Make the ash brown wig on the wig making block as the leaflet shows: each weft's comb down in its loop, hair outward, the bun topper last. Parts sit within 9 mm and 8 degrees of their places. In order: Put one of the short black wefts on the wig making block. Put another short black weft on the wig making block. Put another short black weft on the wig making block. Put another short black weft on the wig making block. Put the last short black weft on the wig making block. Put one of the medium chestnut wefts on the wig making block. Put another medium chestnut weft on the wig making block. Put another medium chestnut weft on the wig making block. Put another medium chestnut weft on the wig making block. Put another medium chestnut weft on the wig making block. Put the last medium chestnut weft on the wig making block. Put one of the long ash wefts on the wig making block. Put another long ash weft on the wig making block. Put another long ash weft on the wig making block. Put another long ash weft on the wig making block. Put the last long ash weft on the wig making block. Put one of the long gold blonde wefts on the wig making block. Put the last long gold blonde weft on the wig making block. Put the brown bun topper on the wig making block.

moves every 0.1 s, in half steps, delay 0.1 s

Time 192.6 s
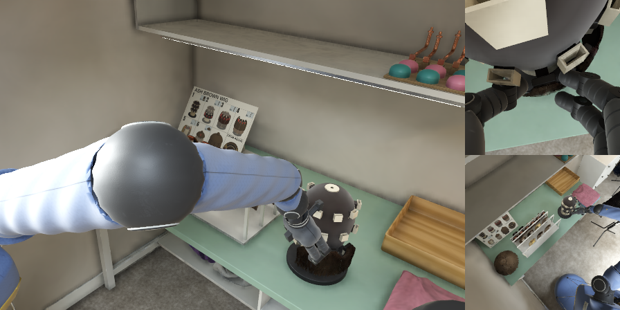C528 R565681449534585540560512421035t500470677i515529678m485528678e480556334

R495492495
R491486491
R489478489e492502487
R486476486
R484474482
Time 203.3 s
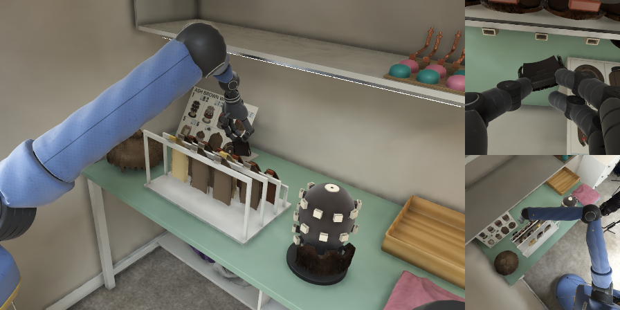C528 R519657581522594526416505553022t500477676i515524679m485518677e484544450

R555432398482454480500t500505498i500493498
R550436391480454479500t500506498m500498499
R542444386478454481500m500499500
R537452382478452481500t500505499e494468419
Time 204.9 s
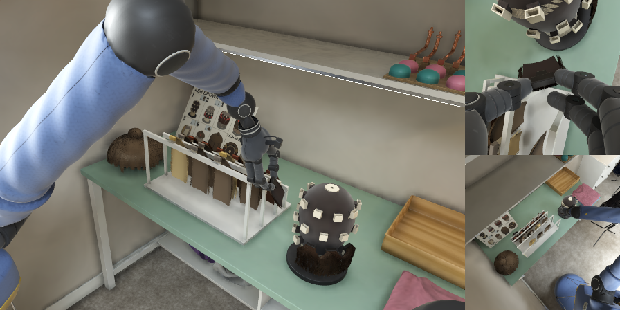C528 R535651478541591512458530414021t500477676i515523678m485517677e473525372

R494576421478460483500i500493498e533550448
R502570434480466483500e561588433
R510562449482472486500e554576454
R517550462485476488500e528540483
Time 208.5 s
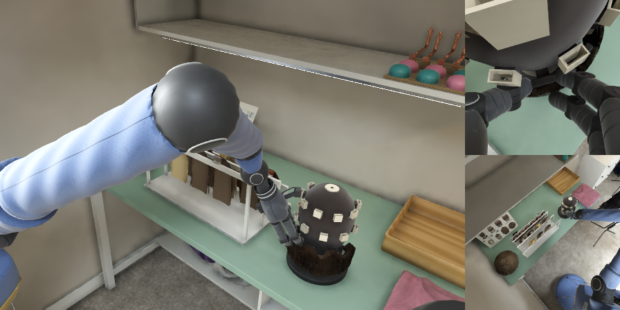C528 R556681463551585510499513401024t500476676i515525679m485519678e490547366

Ri500505499m500507500
Rt500497500i500503499
Ri500501499m500504500
R494494497
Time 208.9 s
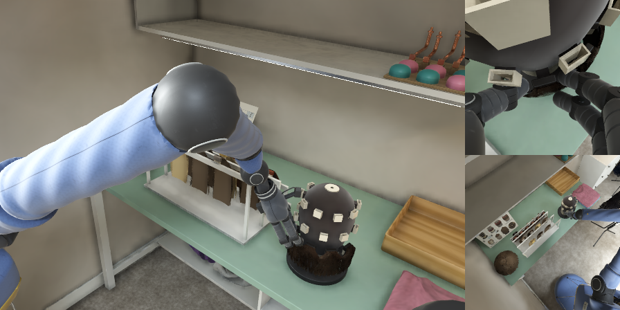C528 R556681463551585510499513401034t500471676i515529678m485526678e490547366

R490488497m500501500
R484480496
R481476494
R479474493
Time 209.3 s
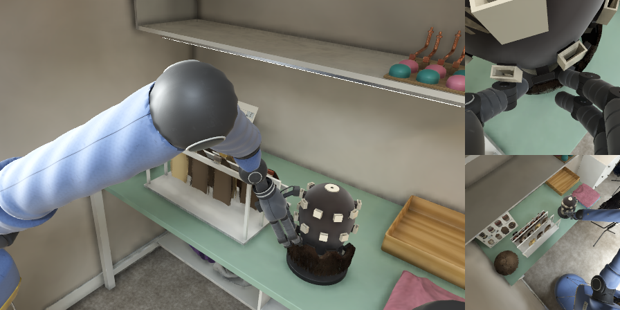C528 R554679463552585511499513401035t500471676i515529678m485527678e488545364

R475474493
R473476493
R475476493
R482482496
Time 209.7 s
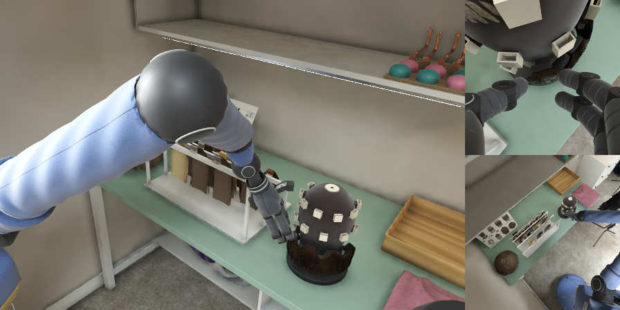C528 R549674461552585511499513401035t500471676i515529678m485527678e484542362

R490490497
hold
hold
R494484513503506504500t500495500i500504500m500505500
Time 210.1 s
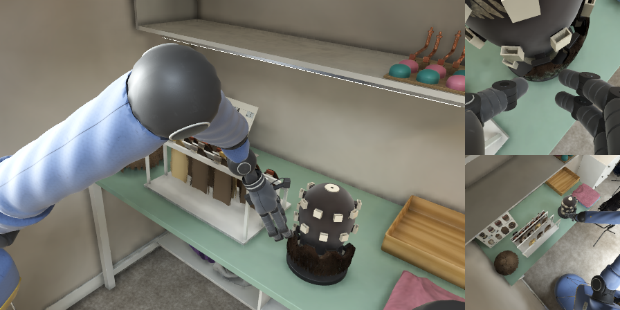C528 R547673461552585511499513401035t500471676i515529678m485527678e484541362

R488468529509514509500
R487456543513522512500
R490448551516526514500
R496440566520532517500
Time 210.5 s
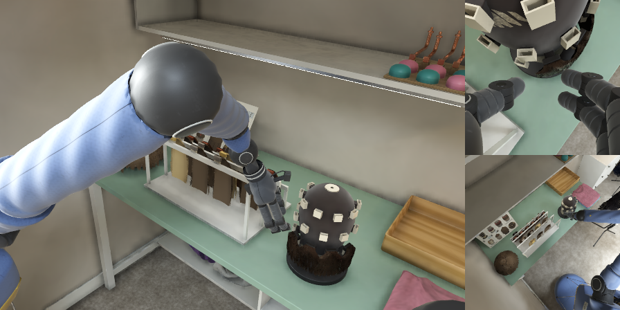C528 R545666468547588511486520403043t500466676i515532678m485532678e485541364

R498432580522538521500
R498428595521544523500
R497426608523548523500
R486438613525552523500
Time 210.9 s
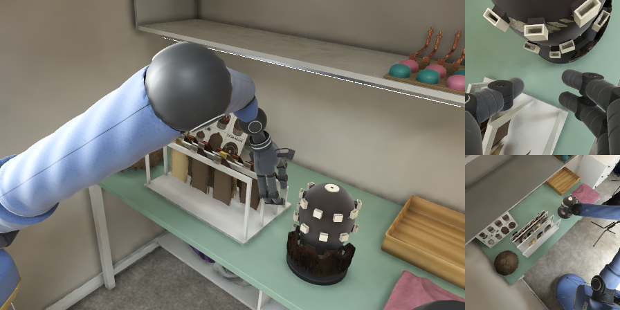C528 R545652487536592513454530417044t500466676i515533678m485532678e490543376

R474450612523552523500e527516578
R458466610524552521500e524516582
R446478608522552521500e523518577
R441490602520550521500
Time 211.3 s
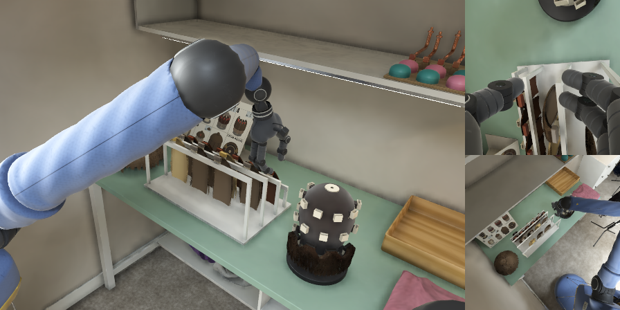C528 R538643512526595517421531448044t500466676i515533678m485532678e494544394

R442498596518546518500
R440504595518546518500
R440506593516546518500
R440510593516544518500
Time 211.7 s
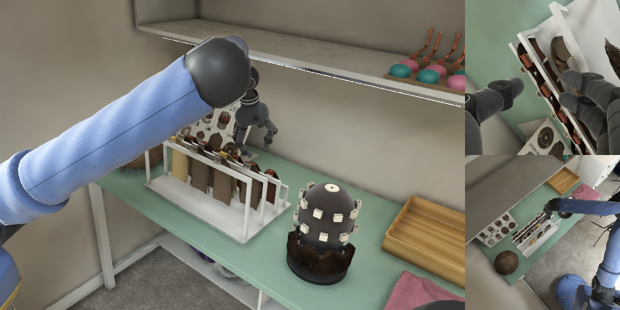C528 R526644534519596520404522483044t500466676i515533678m485532678e496547410

R440514595514544518500
R440518595514546518500
R440522593514544518500
R440524593512544520500
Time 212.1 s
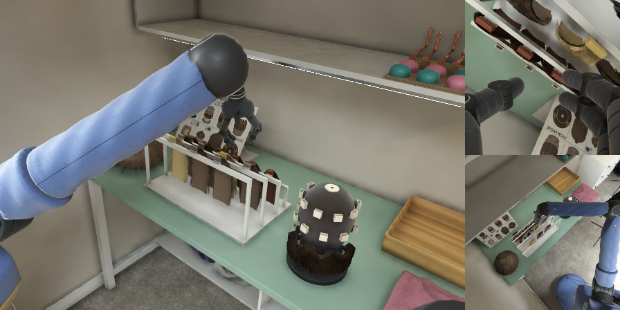C528 R513648555513596523402509520044t500466676i515533678m485532678e495549428

R440526595512544520500
R437530601510544517500
R437534601508544517500
R435536603504544517500
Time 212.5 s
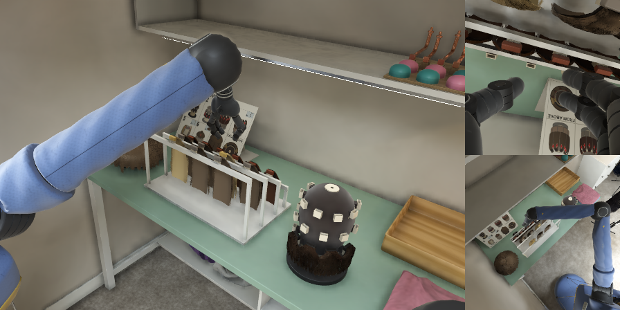C528 R499655577508596525414494551044t500466676i515533678m485532678e490552449

R437538599502542514500
R443538590499536512500
R452536577497530508500
R460530562496522503500
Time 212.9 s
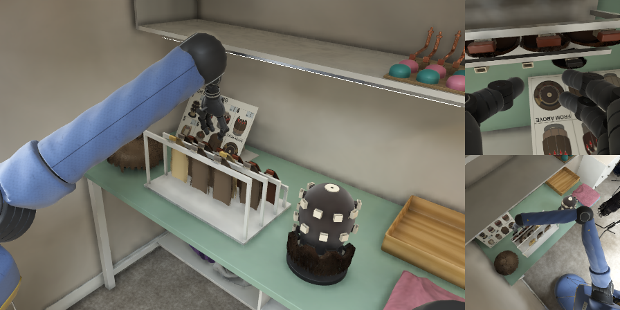C528 R487664598505598522435487575044t500466676i515533678m485532678e481556472

R467526552494516503500
R475518539494512501500
R483512526494508499500
R491504511
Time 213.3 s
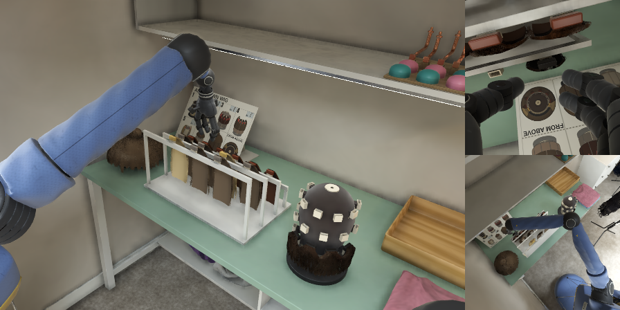C528 R481670608505599516445490583044t500466676i515533678m485532678e471559486

R496498501500502500500
hold
hold
R498512498t500503500i500496500m500497500
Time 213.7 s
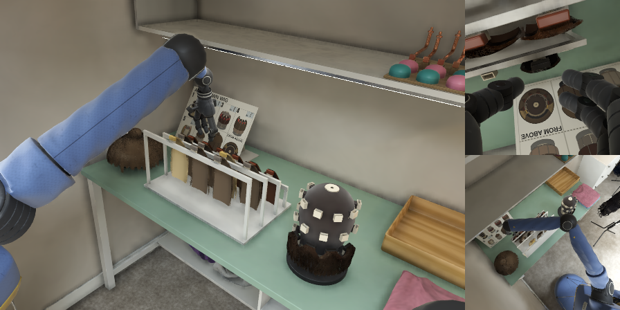C528 R480670609505599515446491584044t500466676i515533678m485532678e471560487

R496528498t500502500i500498500m500499500
R498538498t500503500i500497500m500498500
R498536498m500499500
R498530498t500505499i500497499m500496499
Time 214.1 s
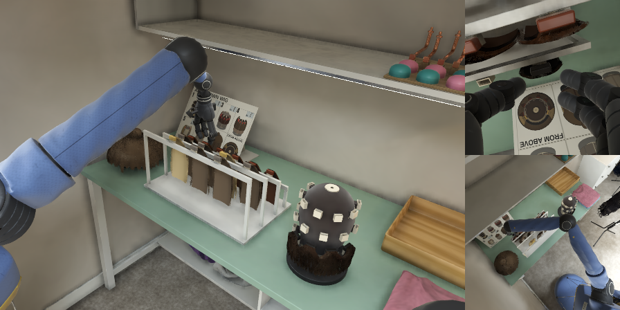C528 R480677610505599514446491584039t500469676i515530678m485531678e472563488

R496524498t500501500i500499500m500499500
R498518498t500504500i500497500m500498500
R498512498t500498501i500501501m500500501
Rm500500501
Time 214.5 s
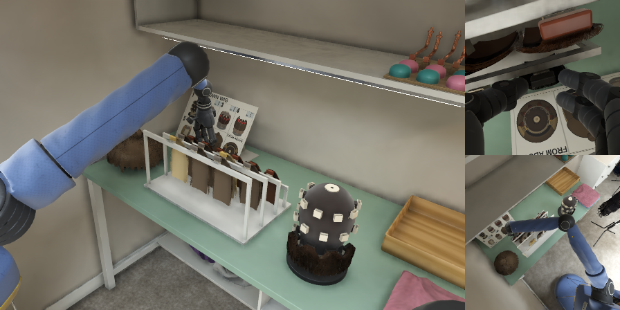C528 R480682609505599514446491584034t500472676i515528678m485529677e473565489

R498504500502498500500t500502501i500497501m500497501
Rt500503501i500495500m500495500
Ri500494500m500494500
Rt500504500i500494499m500494499
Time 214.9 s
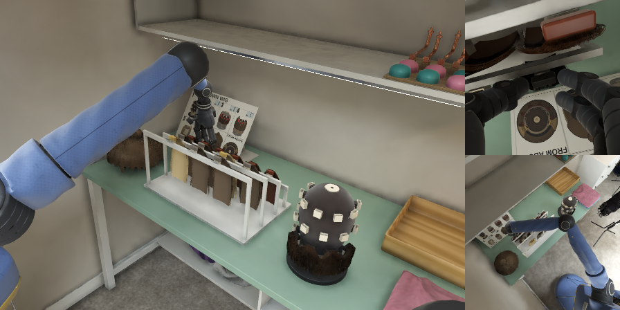C528 R480682609506599515445491583030t500473677i515525678m485526678e473565489

Rt500501500i500499500m500499500
Rt500504499i500497499m500498499
Ri500497499
Rt500503499
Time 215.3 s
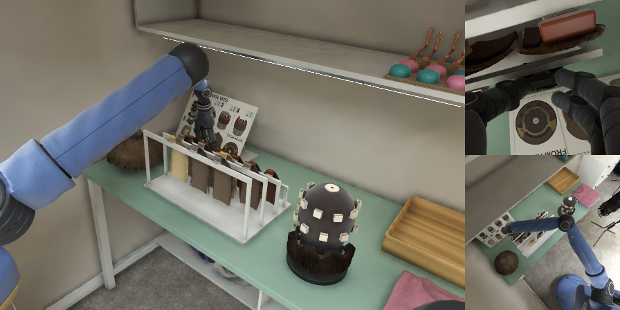C528 R480683609505599515445490583026t500475676i515524678m485522678e473566489

hold
hold
R498488500
R498478500
